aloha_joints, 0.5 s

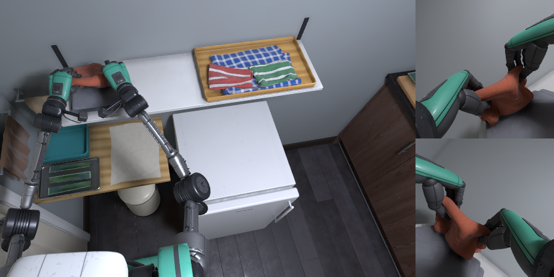R joints 66 15 -38 70 30 -32 16, 740 -42 534, 71 31 -64, 59 24 77, 2, tips 15 37 125, 22 55 127, 3 54 126, -12 47 122, -28 48 109. L joints 60 12 -31 75 13 -37 24, 735 59 533, 75 -24 -62, -60 13 -79, 3, tips 14 -31 125, 19 -50 125, 4 -49 127, -12 -47 122, -28 -59 109. Torso joints 457. Base. Camera -12 -240 1360, 46 -12 -88, -18 -98 4
[1.044, 0.204, -0.537, 1.311, 0.224, -0.643, 0.422, 0.03, 0.014, -0.031, 0.125, 0.019, -0.050, 0.125, 0.004, -0.049, 0.127, -0.012, -0.047, 0.122, -0.028, -0.059, 0.109, 1.148, 0.265, -0.664, 1.214, 0.519, -0.556, 0.281, 0.02, 0.015, 0.037, 0.125, 0.022, 0.055, 0.127, 0.003, 0.054, 0.126, -0.012, 0.047, 0.122, -0.028, 0.048, 0.109, 0.457, 0.000, 0.000, 0.000]

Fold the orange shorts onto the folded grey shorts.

[0.982, 0.251, -0.551, 1.442, 0.238, -0.760, 0.465, 0.00, 0.017, -0.055, 0.116, 0.020, -0.038, 0.121, 0.005, -0.041, 0.123, -0.012, -0.046, 0.121, -0.028, -0.060, 0.109, 1.076, 0.305, -0.650, 1.353, 0.493, -0.675, 0.342, 0.00, 0.018, 0.062, 0.115, 0.020, 0.038, 0.120, 0.004, 0.045, 0.122, -0.012, 0.047, 0.122, -0.028, 0.048, 0.109, 0.458, 0.000, 0.000, 0.000]
